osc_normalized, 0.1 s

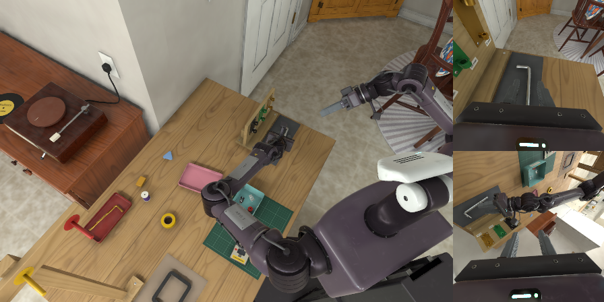R 453 -197 1091, 26 75 -61, -42 66 63, 40. L 568 -158 803, 47 -62 -62, -79 -61 0, 36. Base. Camera 45 415 1932, 44 -23 -87, -45 -89 1

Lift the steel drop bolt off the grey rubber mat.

[-0.001, 0.002, -0.003, -0.003, 0.015, -0.014, 0.27, 0.000, 0.000, 0.000, 0.000, 0.000, 0.000, 0.35, 0.000, 0.000, 0.000]
